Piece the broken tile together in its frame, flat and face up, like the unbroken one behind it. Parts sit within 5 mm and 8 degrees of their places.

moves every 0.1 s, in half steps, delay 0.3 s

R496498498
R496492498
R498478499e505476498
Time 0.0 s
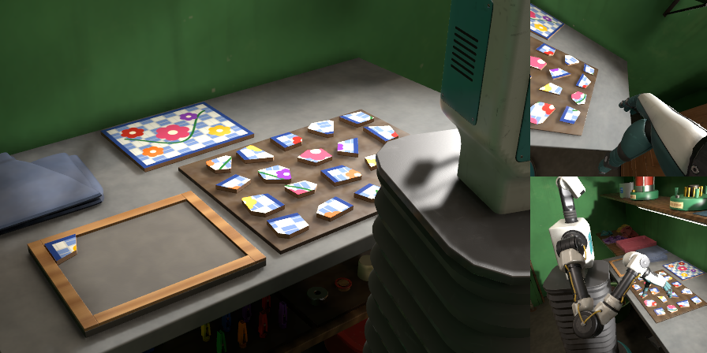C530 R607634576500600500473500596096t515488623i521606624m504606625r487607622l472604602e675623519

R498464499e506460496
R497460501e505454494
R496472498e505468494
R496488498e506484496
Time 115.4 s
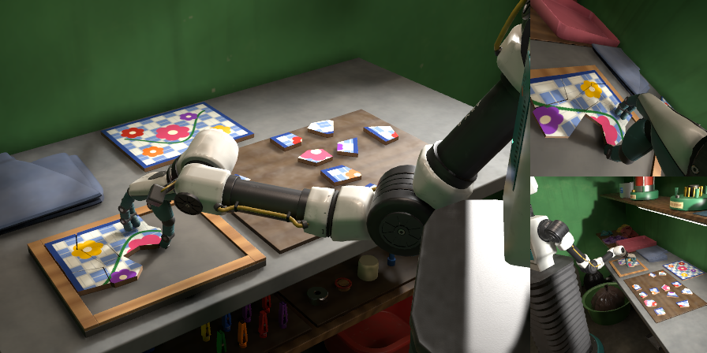C530 R446679512487599509418484555061t515509624i524585625m506584626r490543556l478542551e544636460

Rt500495500
R503496497
R503494497
R501486498t500497500
R501474498t500499500
R500464500495500496500t500503500m500502500r500498504l500499504
R498460499489500484500t500504500l500499503
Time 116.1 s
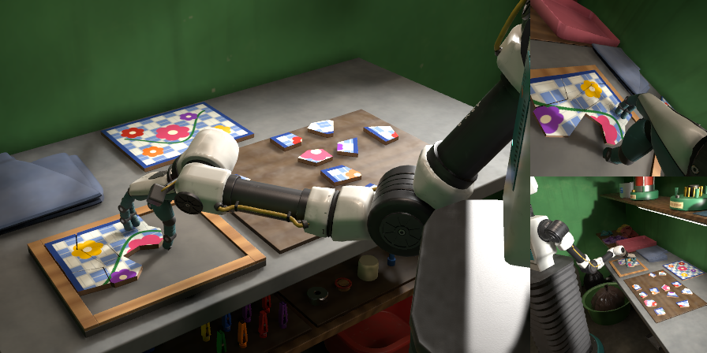C530 R446678512487599509418484555065t515504624i524585625m506584626r490543556l478542551e544636460

R496464500489500484500i499500501m500501500r500498507l501498506
R499480497493500490500l500500503
Rl500500503
Rr500500502l500500502
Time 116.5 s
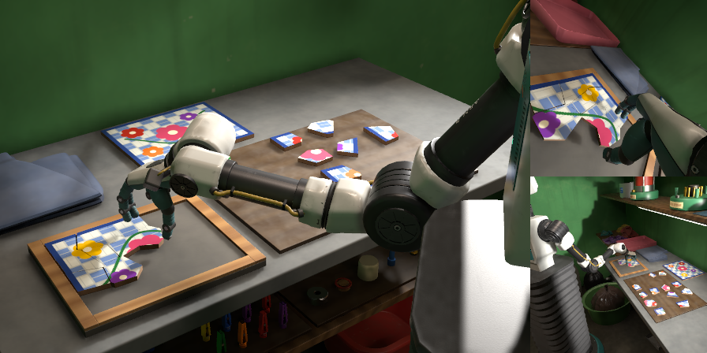C530 R445672512494600504417493556063t515507624i524585625m506585626r490541560l478540554e540633462

R503496499r500500502
R505496502t500501500i500501500r500500503l501499502
R522492519t500506500i500498500m500497500r500500501l501499501
R543488541500502500500t500501500i500501500m500499500r500500501l500499501
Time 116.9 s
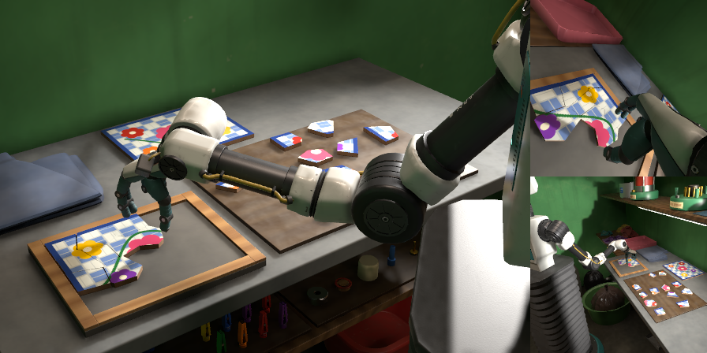C530 R446671512496600503417495556063t515508624i523585626m506585626r490540564l478540558e539632462

R569486566500504500500t500505500i500498500m500497500r500500499
R589490586498506499500t499498500i500500499m500501500r500500501
R597494591499506497500i500499500
R596494593499506497500r500500501
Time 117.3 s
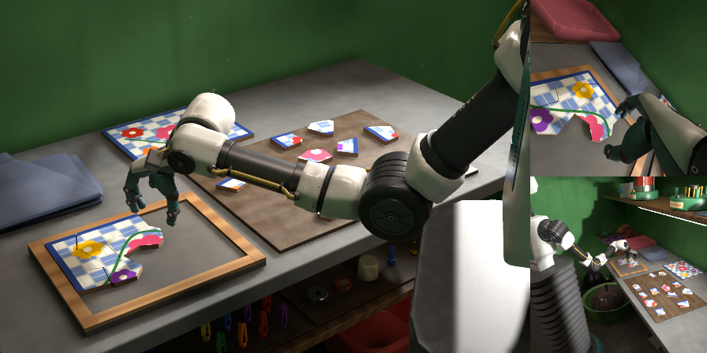C530 R451670518496600503418495557059t516511624i523585626m506584626r490540566l479539559e546634469

R593496592t500499500
R596496593498506499500
R595498591498506499500
R595500592501506498500
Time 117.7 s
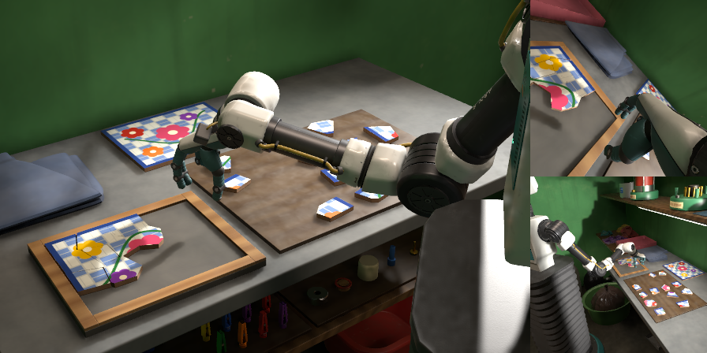C530 R474670541498600502420497560060t515509624i523584626m506584626r490540566l478539559e564632486

R595502592501506498500
R596502593499506497500
R596504593
R593506592500504500500
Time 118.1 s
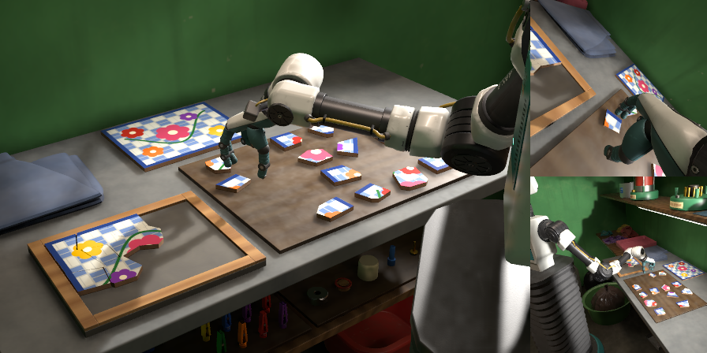C530 R494670561499600501423498564060t515509624i523584626m506584626r490540566l478539559e581622501

R582506580500506500500
R566506562
R547506543501502498500
R528506526501502498500
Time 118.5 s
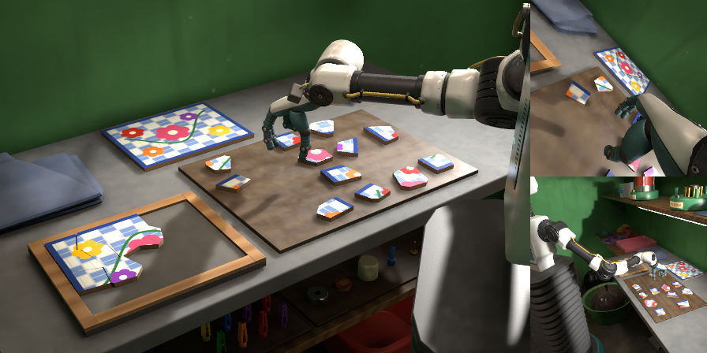C530 R513672580499600500425499566060t515509624i523584626m506584626r490540566l478539559e590611510

R513502510
hold
hold
hold
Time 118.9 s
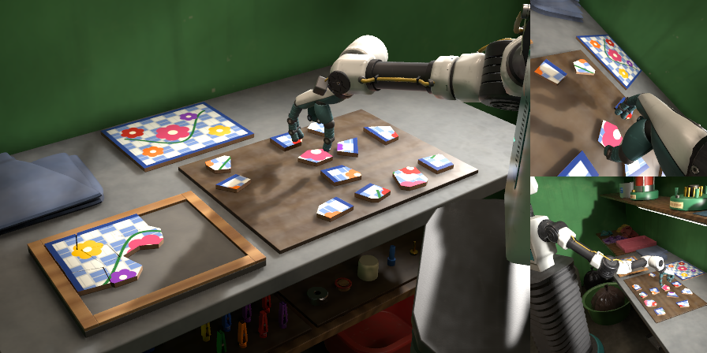C530 R519674588500600500426500567060t515509624i523584626m506584626r490540566l478539559e590609511

hold
hold
hold
R498496495
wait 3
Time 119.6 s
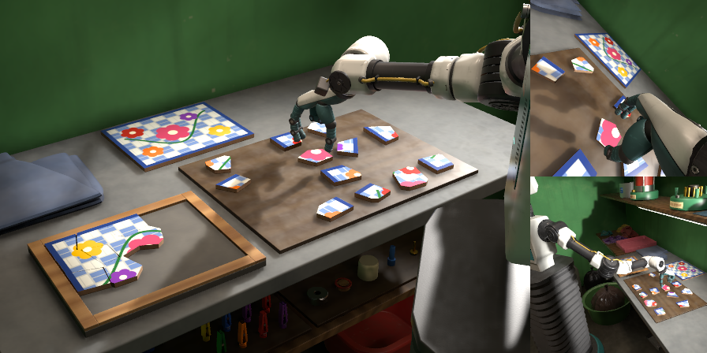C530 R519674587500600500426500567060t515509624i523584626m506584626r490540566l478539559e590609511

R501518498
R501536498
R500538496
R500524496
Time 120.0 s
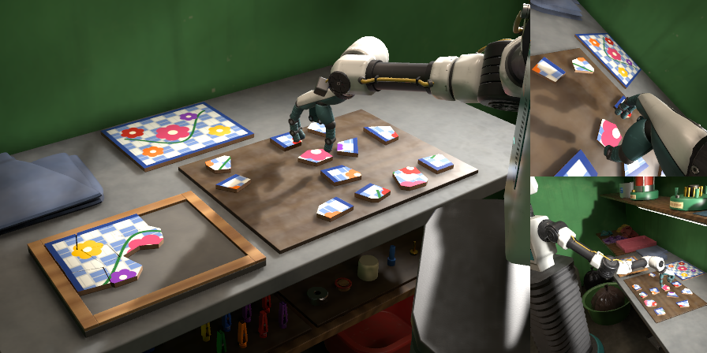C530 R519677588500600500426500567060t515509624i523584626m506584626r490540566l478539559e589610511

R500512496
hold
R502496496
hold
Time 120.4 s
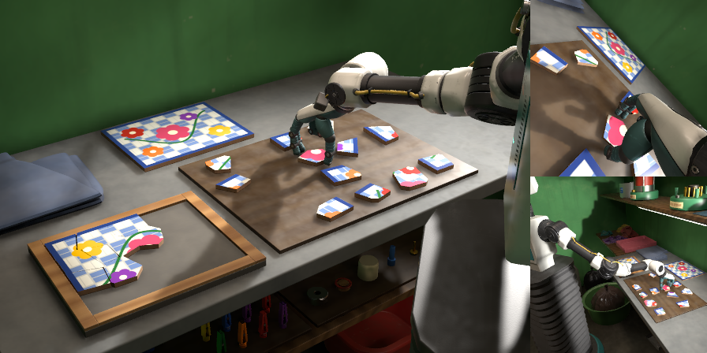C530 R519682587500600500426500567060t515509624i523584626m506584625r490540566l478539559e585613509

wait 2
Rt500506500i500495500m500494500
Rt500512500i500489500m500488500
Rt500512500i500489500m500488500
Rt500510500i500495500m500496500
Rt500501499m500498499
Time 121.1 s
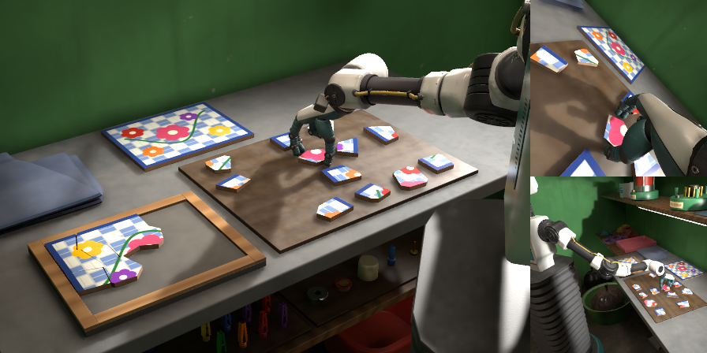C530 R519682587500600500426500567055t515512624i523581626m506582626r490540566l478539559e585613509

Rt500506499i500497499m500496498r500500498l501501499
Rt501509499i500495499m500494499r500500497l501501497
R500492496i500496499m500495499
R500486496t501510499i500496499r500500497l501500497
R501476498m500495499r500500497
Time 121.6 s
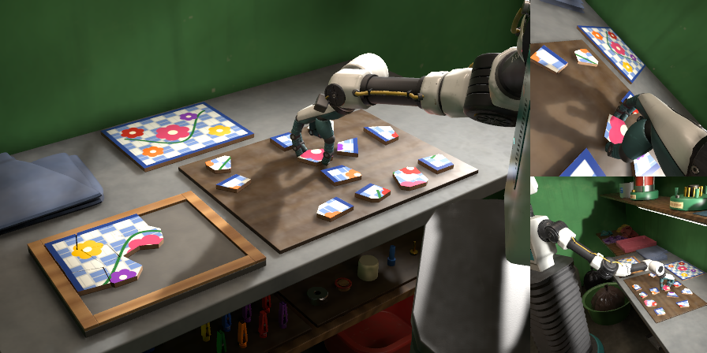C530 R519682587500600500426500567046t515515624i524575626m506577625r490540565l479539558e585613509

R499466497500500500500l500500498
R502462496r499500497l500500498
R500464496
R499474497r500500497l500501498
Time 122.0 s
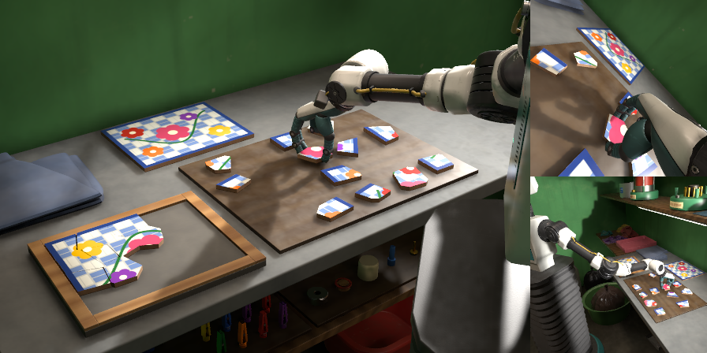C530 R519679587500600500426500567046t515515625i524575625m507577626r491540561l479539555e587612510

R500488496
hold
Ri499496500r500501498l500501499
hold
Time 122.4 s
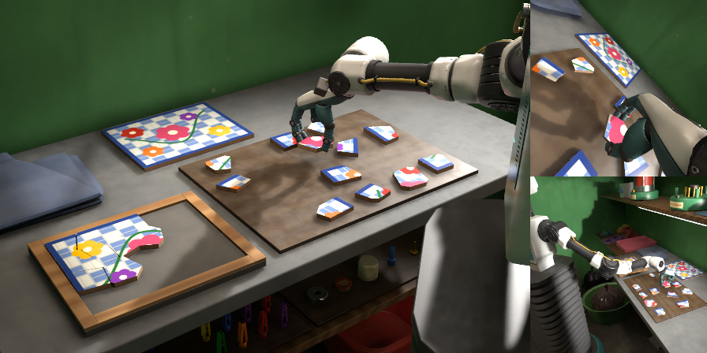C530 R519674587500600500426500567046t515515625i524575625m507577626r490540558l479540553e590609511

hold
Rr499501499l500501499
R501494498
hold
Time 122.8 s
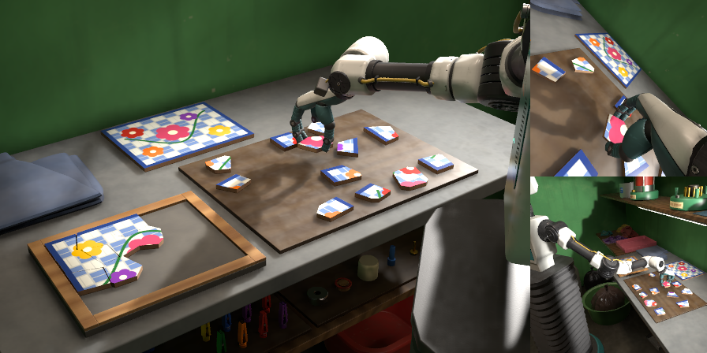C530 R519674587500600500426500567046t515515625i524575626m507577626r490541556l478542551e590609511

Rr500502499
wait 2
R483490475
R463484451501500503500
R440484423503502503500
R426488406505502504500
R417492395505502504500
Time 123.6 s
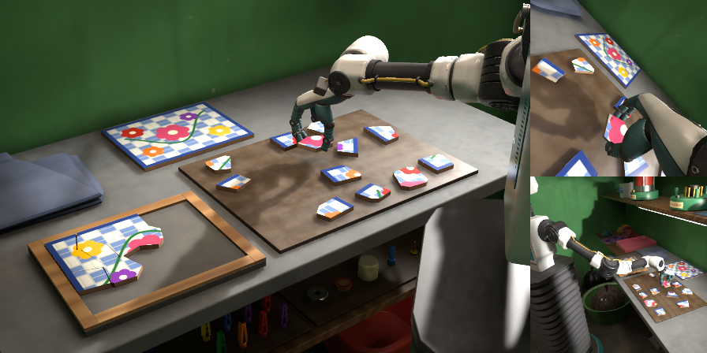C530 R516673583499600500426499567046t515515625i524575626m507577626r490543555l478542551e591610511

R417492395505502504500
R415494396
R418496398503500503500
R417496397505500504500
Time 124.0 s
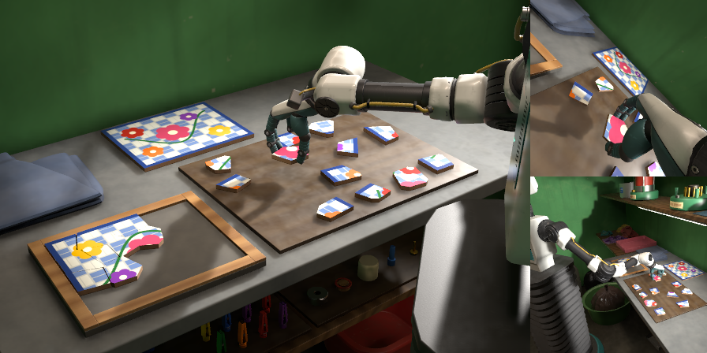C530 R500671563496600504427495569046t515515625i524575626m507577626r490543555l478542551e589621502

R417498395505502504500
R417498397505502504500
R418500398505502504500
R420500399505500504500
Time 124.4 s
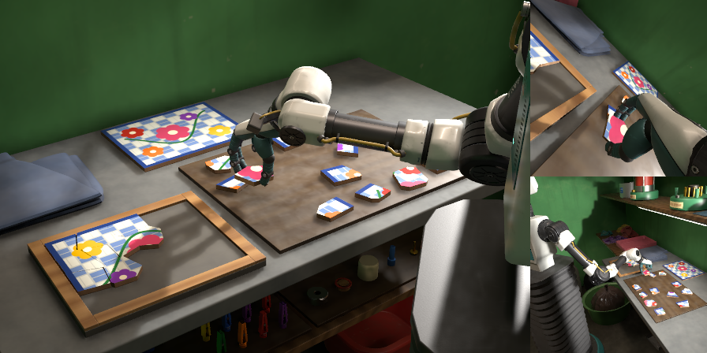C530 R482671541494600506428491569046t515515625i524575626m507577626r490543555l478542551e575634486

R418500398505500504500
R418502398505502504500
R421504401503502503500
R430504412503500503500
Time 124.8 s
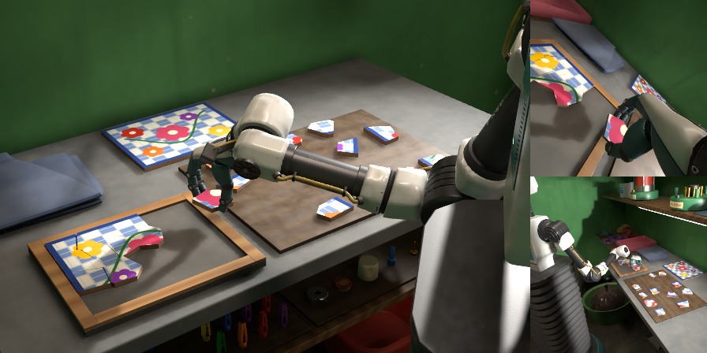C530 R467672523491599509429487569046t515515625i524575626m507577626r490543555l478542551e558640465

R444504429503500503500
R463506451503500503500
R477506468
R489502484
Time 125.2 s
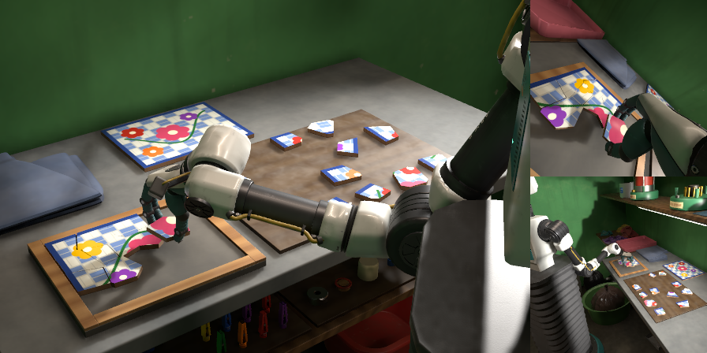C530 R451673504489599512430484569046t516515625i524575626m507577626r490543555l478542551e546639449

hold
hold
hold
hold
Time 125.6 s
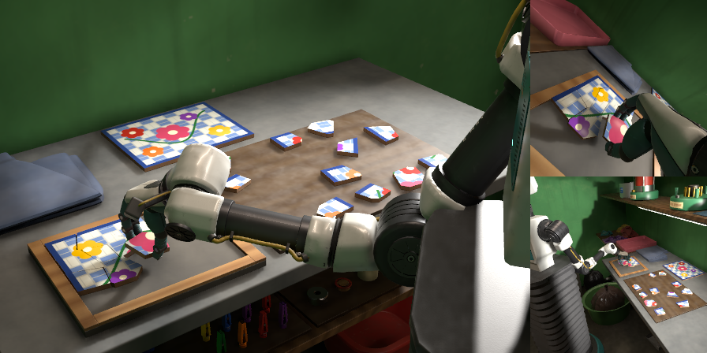C530 R447675498488598513430482569046t516515625i524575626m507577626r490543555l478542551e544638446

hold
R503496499
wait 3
R501502498
R501508498
R501514498
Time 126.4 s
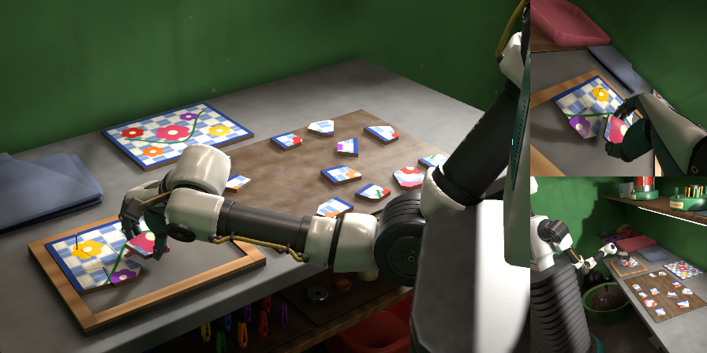C530 R447675498488598513430482569046t516515625i524575626m507577626r490543555l478542551e544638446

R502516496
R502512496
R501506498
hold
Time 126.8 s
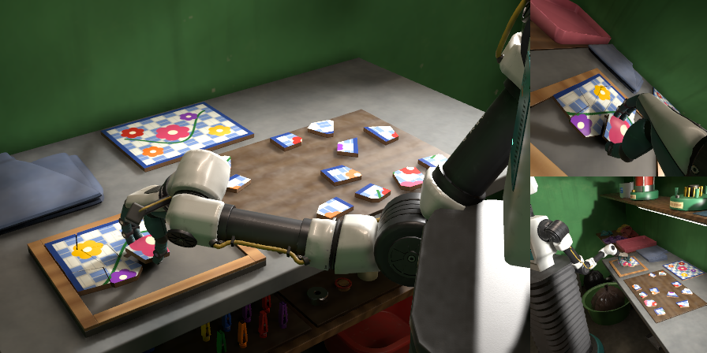C530 R447678498488598513430482569046t516515625i524575626m507577626r490543555l478542551e544638446

R498498499
R496498498
R494498499
hold
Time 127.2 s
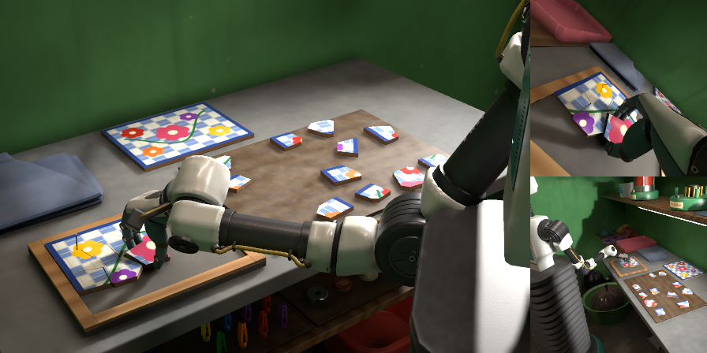C530 R446679498488598513430482569046t516515625i524575626m507577626r490543555l478542551e544638446

R499498497
hold
hold
Rt500505500i500498500m500497500
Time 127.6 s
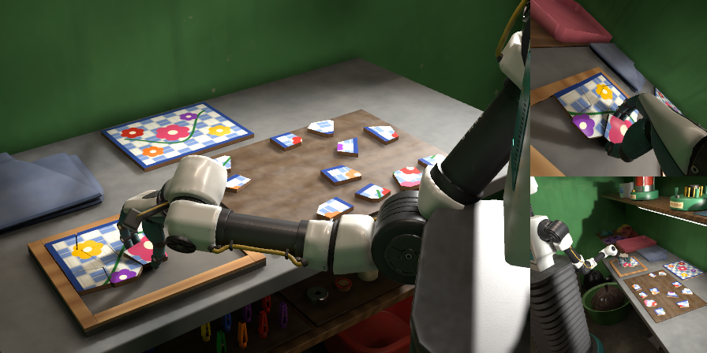C530 R446679498488598513430482569046t515515625i524575626m507577626r490543555l478542551e543638446

R499500497t501500500i500499500m500499500
Rt500498500i500502500m500502500
Rt500496500i500504500m500504500
R502496496t501494500i500508500m500505500r500499502l500499501
R502492496r500498506l501497503
R501480498t500494500i500503500r500499504l500499504
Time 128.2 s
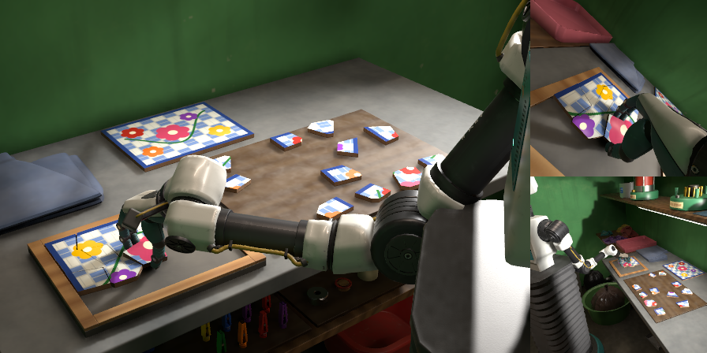C530 R445679498488598513430482569048t515515624i524577626m507579626r490543555l478542551e543637446

R501468498498502499500t500499500m500500499r500497504l500500505
R500462500491502491500t500502500r500499505l501499504
R499462502483500484500l501499504
R497472501486500487500r500501503l501499503
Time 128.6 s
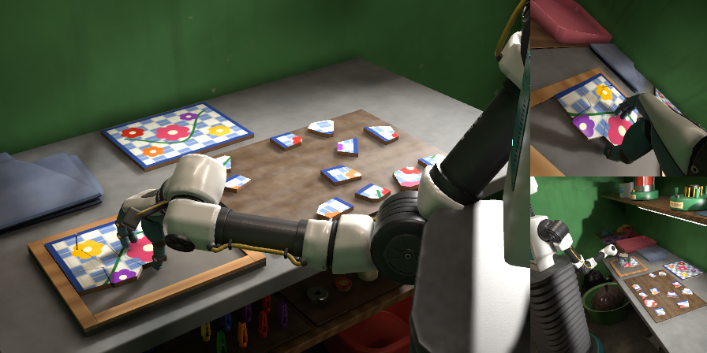C530 R445676498488599512430483570060t515508625i524583626m507583626r490541560l478540555e543637446

Rr500500502
hold
hold
B500499499
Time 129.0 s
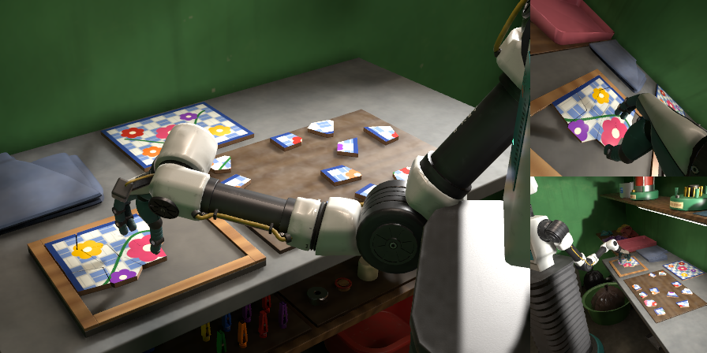C530 R445672498496600503430495571057t516511625i524583626m507582625r490540565l479539559e538634449

B501492490
R503496499 B502479475
B504466461
B505460455
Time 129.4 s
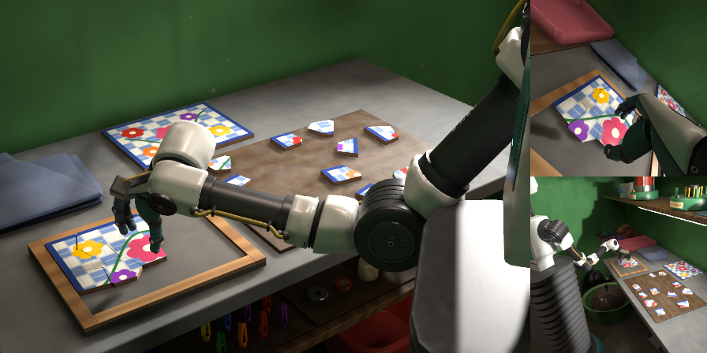C530 R446671500496600504431494572057t516511625i524583626m507582625r490540566l479539559e539634450

B504460455
R500498500500498500500 B503468464
B502482479
hold
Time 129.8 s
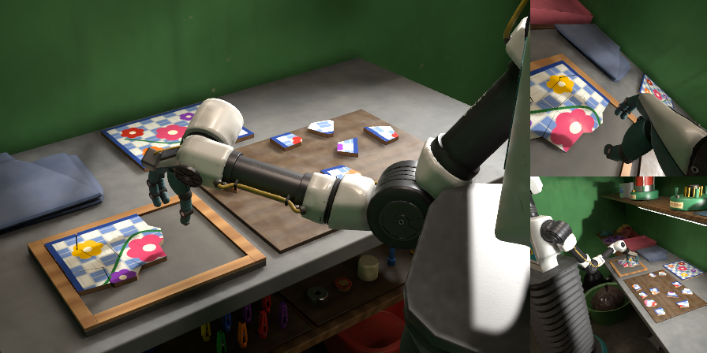C530 R461672529496600504439495579057t516511625i524583626m507582625r490540566l479539559e549634471

hold
hold
hold
R508500512
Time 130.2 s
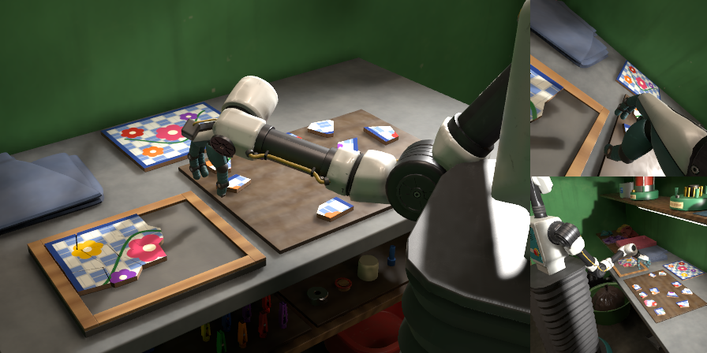C530 R470671541497600504443494582057t515511625i524583626m507582625r490540566l479539559e552634475

hold
hold
hold
hold
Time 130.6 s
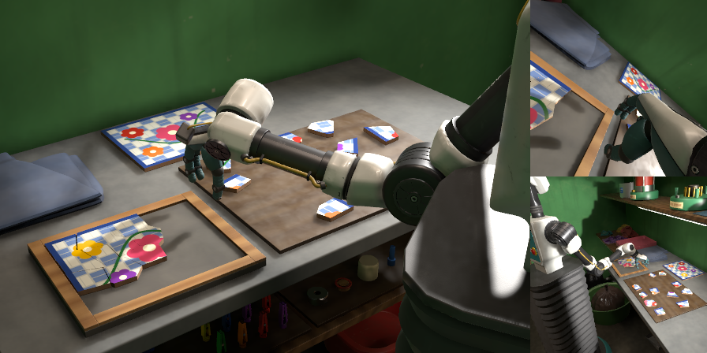C530 R469671540497600504443495582057t515511625i524583626m507582625r490540566l479539559e552634476

hold
R528490497500518500500t500494500i500506500m500507500
R558486497498536499500t500490500i500510500m500510500
R591488492498556499500
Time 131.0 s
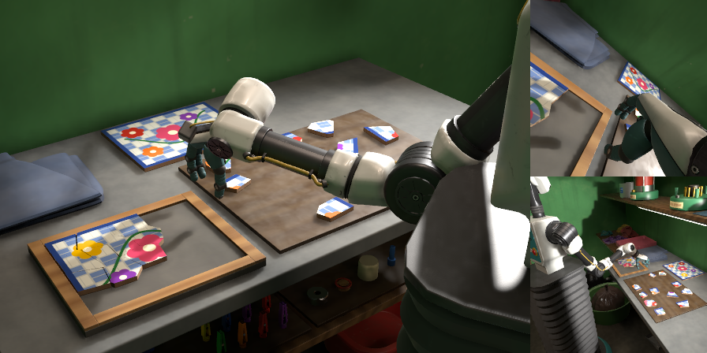C530 R469671540497600504443494582057t515511625i524583626m507582625r490540566l479539559e552634475

R611492491498570499500
R621496488496578498500
R623500489496580498500
R622504491496580498500
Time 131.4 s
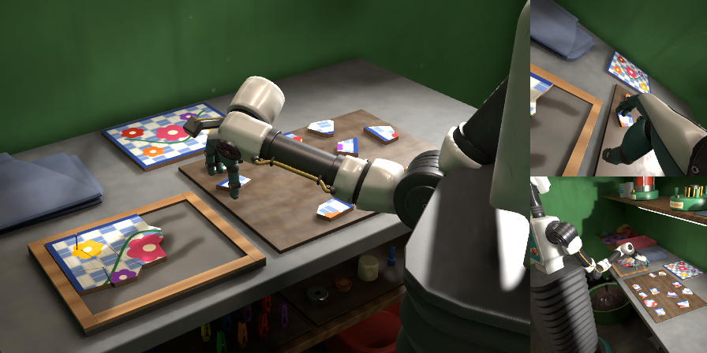C530 R483670540498600504469496595075t515502625i524592626m507592625r490540566l479539559e559639471

R620508492496578498500
R605510494498568499500
R588512493498556499500
R562512495498540499500
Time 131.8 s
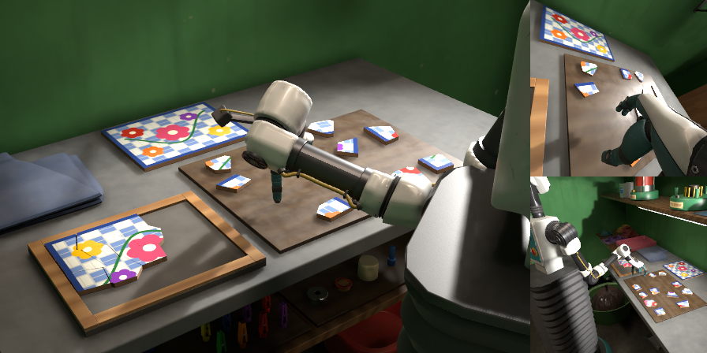C530 R508670538500600502525498597077t515501625i524593626m507592625r490540566l479539559e568643470

R539510496498526499500
R519506496498514499500
hold
hold
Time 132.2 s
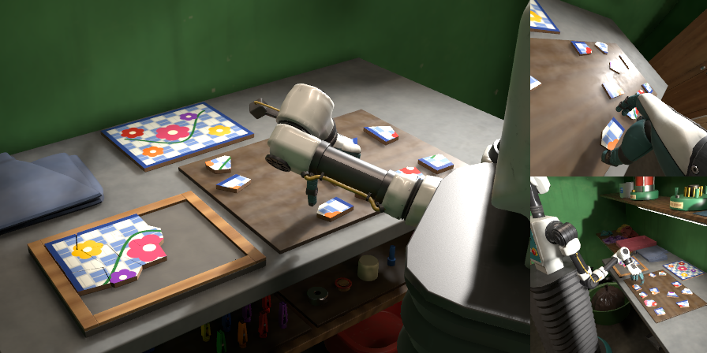C530 R525674538500600500559500581077t515501625i524593626m507592625r490540566l479539559e575644472

hold
hold
hold
R498498499
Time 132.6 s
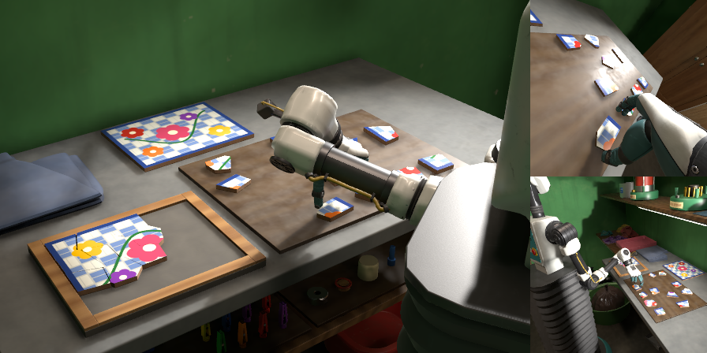C530 R526674538500600500560500580077t515501625i524593626m507592625r490540566l479539559e575644472

hold
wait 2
R501518498
R501538498
R502540496
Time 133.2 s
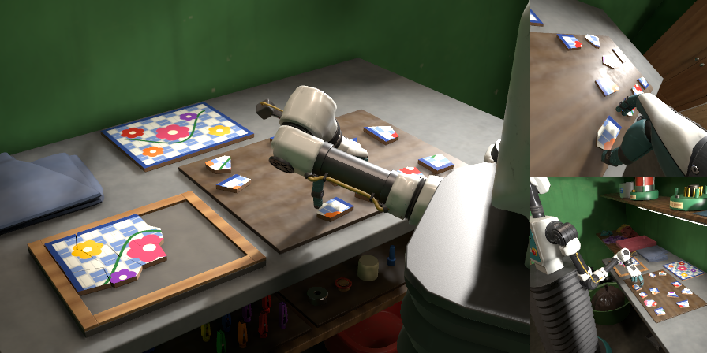C530 R526674538500600500560500580077t515501625i524593626m507592625r490540566l479539559e575644473

R502524496
R501512498
hold
hold
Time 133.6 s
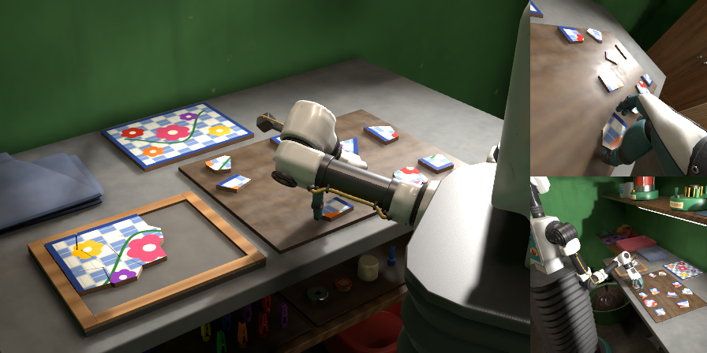C530 R526682538500600500560500580077t515501625i524593626m507592625r490540566l479539559e576644472

hold
Rt500511500i500490499m500488500
hold
Rt500511500i500490500m500488500
Rt500499500i500499500m499500500
Rt500504500i500498500m499499500
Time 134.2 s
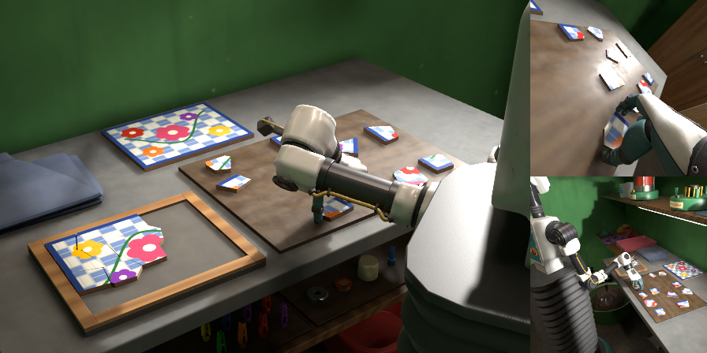C530 R526682538500600500560500580063t515507625i524586625m507584625r490540566l479539559e576644472

Rt500510500i499496500m500497500r500500497l500500497
R499494497t500510500l501500497
R499490497i499495500m500496499r500500497
R499482497i500494500r500500497l501501497
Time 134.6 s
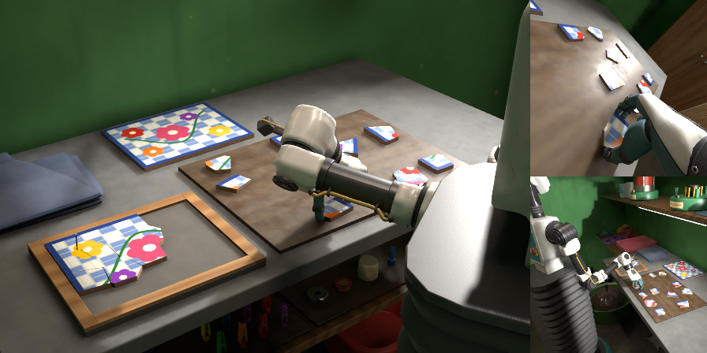C530 R526682538500600500560500580064t515506625i524586625m506583625r490540566l479539559e576644472

R499472497
R499466497r500500497l500500498
R501464498r500500497l500500498
R501470498
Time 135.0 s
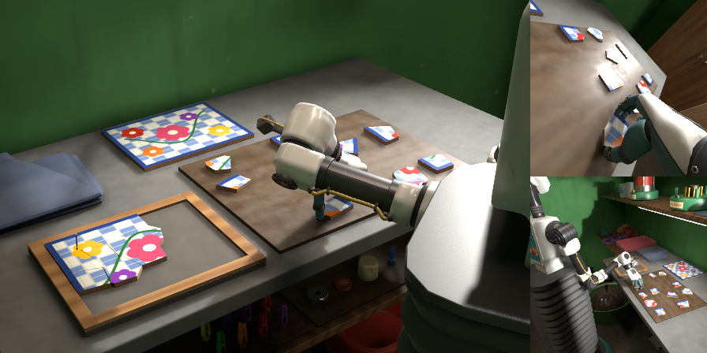C530 R526680538500600500560500580062t515507625i524585625m506583625r490540561l479540555e576644472

hold
Rt501509500r500501498l500501498
hold
hold
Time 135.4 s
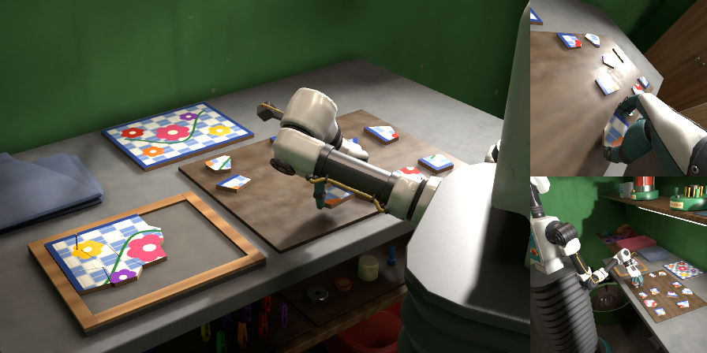C530 R526674538500600500560500580062t515507625i524585625m506583625r490540558l479540553e575644473

R471490500500490500500i499495500r499501499l500501499
R442486503503478499500
R409484503503464499500
R390488501503456499500r500502500
R377490500503450499500
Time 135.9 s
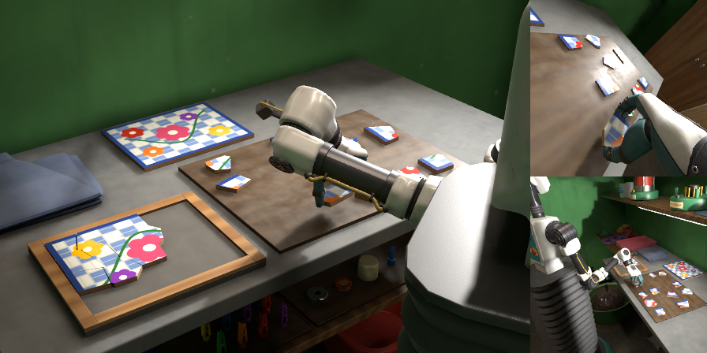C530 R522673538500600500556500583062t515507625i524585625m506583625r490541556l478541551e571643472

R375494497504446500500
R376496493504444500500
R378496489506440501500
R381496482505438502500
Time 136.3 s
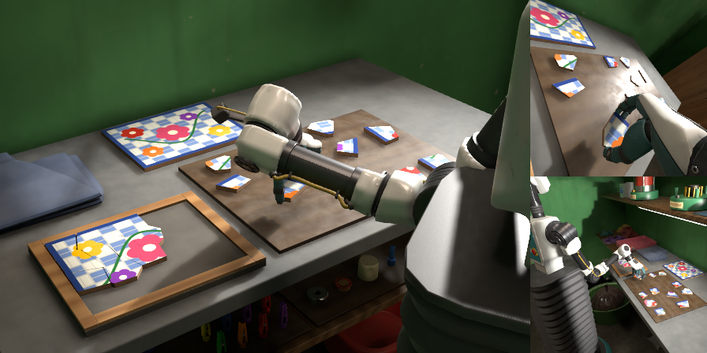C530 R499672539501600502527498596062t515507625i523585625m506583625r490543556l478542551e557638470

R382498476505434504500
R384502470503432503500
R392504467505434504500
R413504465505442504500
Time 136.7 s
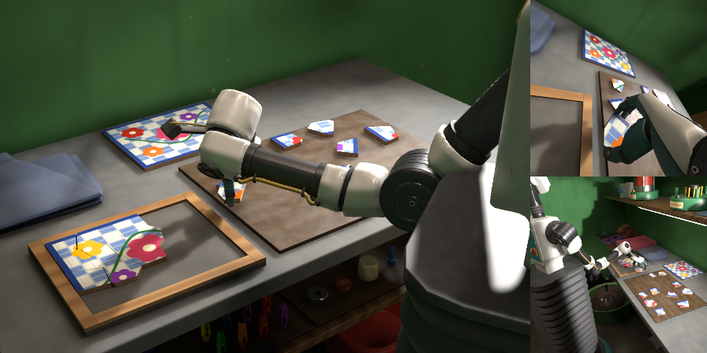C530 R470672535499600506478494597062t515507625i523585625m506583625r490543556l478542551e546632469

R433506468503452503500
R456508476501466503500
R475508482501478503500
R489504491501488503500
